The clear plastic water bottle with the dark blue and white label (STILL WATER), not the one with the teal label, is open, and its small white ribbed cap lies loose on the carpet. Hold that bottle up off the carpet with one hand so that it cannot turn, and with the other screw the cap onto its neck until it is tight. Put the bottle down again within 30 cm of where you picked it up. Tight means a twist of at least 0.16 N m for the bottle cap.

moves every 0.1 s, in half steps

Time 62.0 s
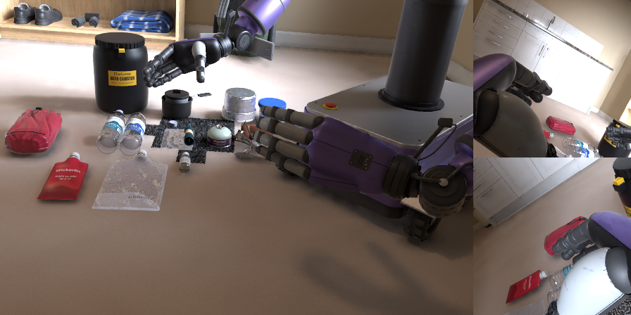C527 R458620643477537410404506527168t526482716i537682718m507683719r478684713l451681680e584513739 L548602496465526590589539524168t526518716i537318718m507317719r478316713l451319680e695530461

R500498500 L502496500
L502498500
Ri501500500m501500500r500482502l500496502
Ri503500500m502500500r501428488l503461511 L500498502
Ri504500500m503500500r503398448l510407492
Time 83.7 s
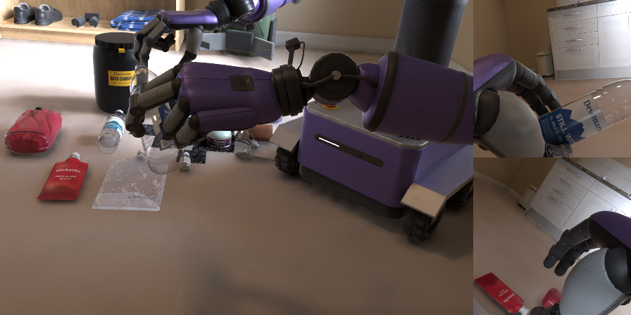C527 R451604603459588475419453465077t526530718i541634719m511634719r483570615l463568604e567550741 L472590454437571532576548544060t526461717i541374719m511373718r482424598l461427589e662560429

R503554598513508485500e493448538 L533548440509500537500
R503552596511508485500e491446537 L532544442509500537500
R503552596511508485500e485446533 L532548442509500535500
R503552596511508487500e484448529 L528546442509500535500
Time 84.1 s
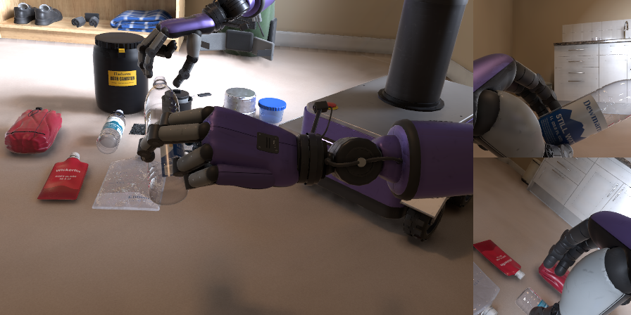C527 R452616624469593482413465466077t526530718i541634719m511634719r483570615l463568604e569535751 L477598442421549538562564545060t526461717i541374719m511373718r482424598l461427589e673567435

R503554596511508485500e482450529 L528548444509502535500
R503554596511508485500e474450526 L528550444510502533500
R503550596511506485500 L521538455508500525500
R503552596511506485500 L507516483
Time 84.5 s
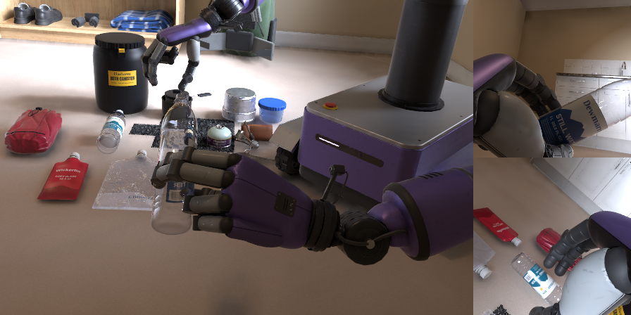C527 R453626643479597487409476467077t526530718i541634719m511634719r483570615l463568604e568520758 L482606432414529542548574547060t526461717i541374719m511373718r482424598l461427589e669571440

R501552594511506485500
R501554590511506487500
R499556586511506487500e451468508 L502500500
R500562582509506487500e445472506
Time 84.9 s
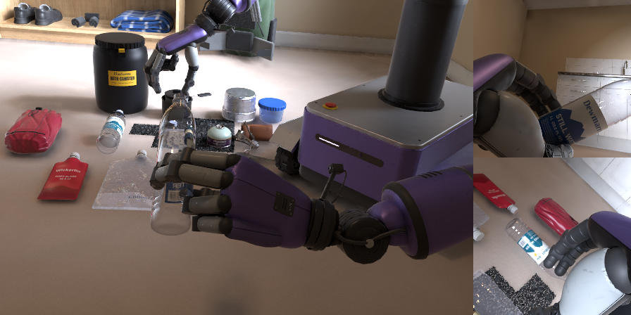C527 R454638663489599494406488469077t526530718i541634719m511634719r483570615l463568604e562510761 L482606432414529541548573548060t526461717i541374719m511373718r482424598l461427589e668571441

R498562580509506487500e442476504
R498562578511506487500e440484499
R499548562509504489500e450490498
R500520530e468500496 L500494500500500502500
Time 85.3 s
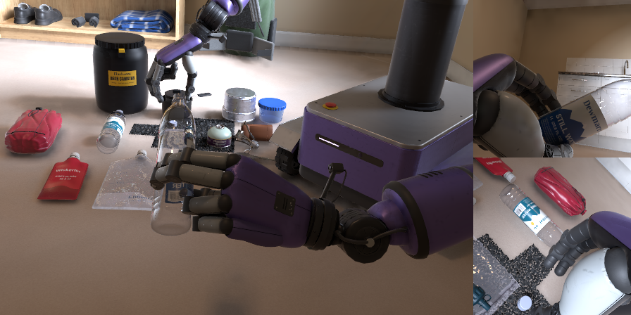C527 R454652680500600499404500471077t526530718i541634719m511634719r483570615l463568604e553505762 L482606432414529541548573548060t526461717i541374719m511373718r482424598l461427589e669571441

R500500506504502500500e484506497
Re484510495 Lt504470493
R502498498
L502500500
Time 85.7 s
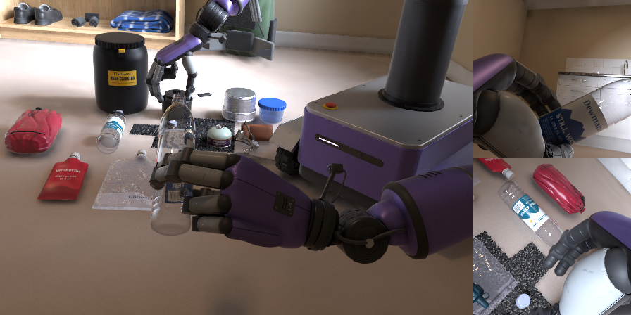C527 R454652680500600500404500472077t526530718i541634719m511634719r483570615l463568604e553505762 L482606432414529541548573548060t527461717i541374719m511374718r482424598l461427589e668571441

hold
hold
R500500498 L502496500
hold
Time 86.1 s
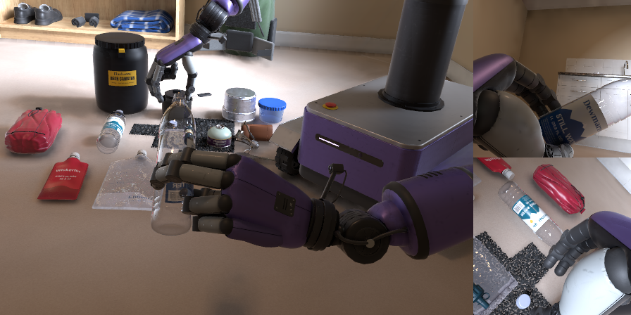C527 R454652680500600500404500472077t526530718i541634719m511634719r483570615l463568604e553505762 L482606432414529541548573548060t527461717i541374719m511374718r482424598l461427589e669571441

R500500500
hold
hold
Rt502514500i496492501m496492501r500496500l502498501
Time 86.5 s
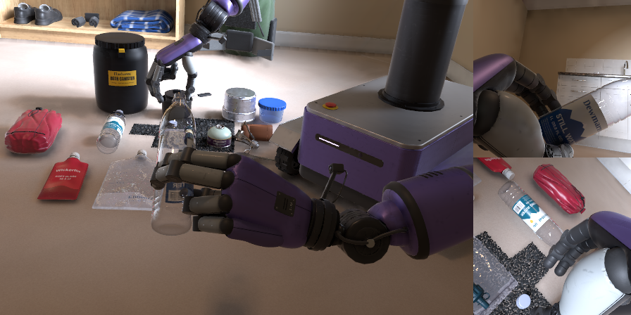C527 R454652680500600500404500472076t526531718i541634719m511634719r483570615l463568604e553505762 L482606432414529541548573548060t527461717i541374719m511374718r482424598l461427589e669571441

Rt503518500i496494501m496493502r499501507l501501506
Ri497493501m497492501r498501507l499500506
Ri499491500m499491500r498501507l499500506
Rt500502500i500490499m500490499r498501507l499501506
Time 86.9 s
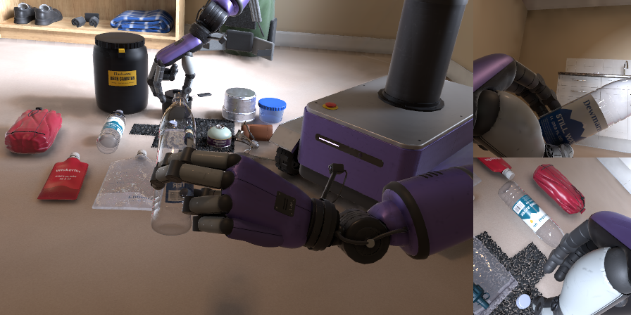C527 R454652680500600500404500472047t529548718i537622720m507621720r481570624l462567612e553505762 L482606432414529541548573548060t527461717i541374719m511374718r482424598l461427589e669571441

Ri500490499m500491499r498502508l499501507
Rr499502508l499501507
Rr500502508l499502507
Rr500503508l499502507
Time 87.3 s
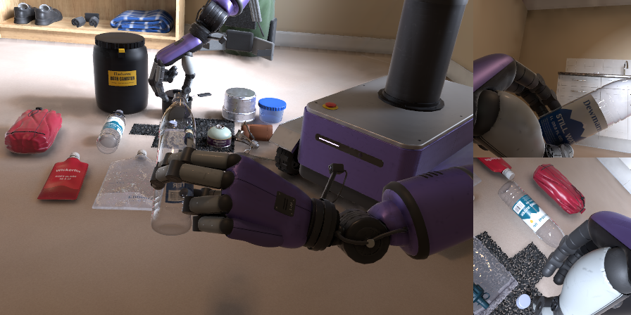C527 R454652680500600500404500472040t529548718i537615720m507615719r480572633l460569620e553505762 L482606432414529541548573548060t527461717i541374719m511374718r482424598l461427589e669571441

Rr500503508l499502507
Rr500504508l499503507
Rr500504508l500503507
R500500500500498500500t498501500i504500500m504500500r502496481l502497488
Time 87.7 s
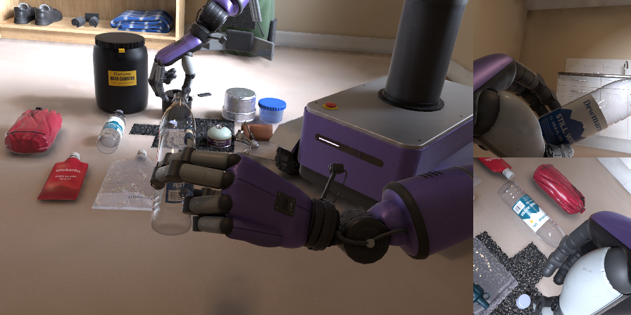C527 R454652680500600500404500472039t529549718i537615720m507615719r480577644l459573630e553505762 L482606432414529541548573548060t527461717i541374719m511374718r482424598l461427589e669571441

R500510500500486500500i504499500l503495480
R502522500502474500500r503496483l503497483
R502528500502470500500r501499496l501499493
R500528500500470502500r501500496l501500497
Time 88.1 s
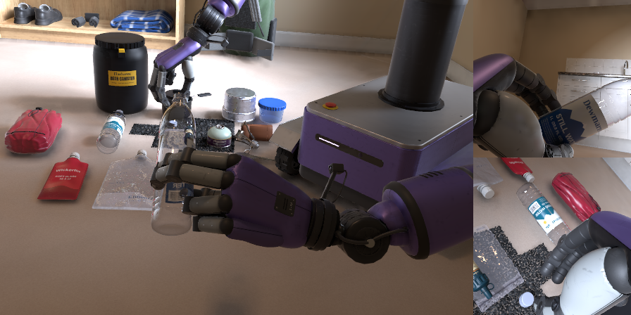C527 R454657679499600502411500454038t527550718i541614720m511615719r482571622l462568610e546502762 L482606432414529541548573548060t527461717i541374719m511374718r482424598l461427589e669571441

R500526502500470502500l501500497
R502526502500470500500r500500496l501500497
R502526502502470500500r500499496l501500497
R500524502502472500500l500500497
